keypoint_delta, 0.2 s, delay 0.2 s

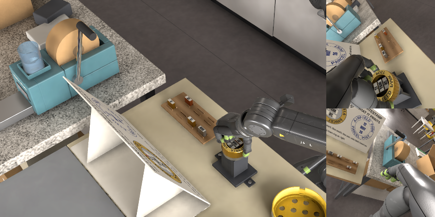R 123 872 1361, 0 100 0, -93 0 -36, 96, tips 15 -12 123, 21 106 124, 4 106 125, -13 107 122, -28 104 102. L 95 1099 935, -1 100 -1, 62 0 -79, 42, tips 15 -8 124, 15 -86 126, 7 -45 63, -10 -43 56, -22 -41 51. Base. Camera 1207, -6 71 70, 100 9 0

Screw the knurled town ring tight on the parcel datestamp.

R499500500 L499501499452500505549500499t500480498i501520499m500500500r500500500l500500500 B500500500
